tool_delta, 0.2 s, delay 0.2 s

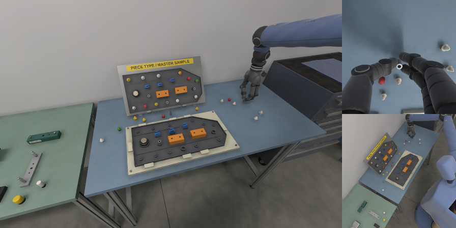R 469 564 752, 1 100 -7, 25 -7 -97, 3, tips 0 -14 176, 15 9 177, -15 15 179. Head -2 43. Camera 595, 0 69 73, 100 0 0

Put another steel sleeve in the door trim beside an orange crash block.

R500501486500500500497t500504498i500500500m500494498
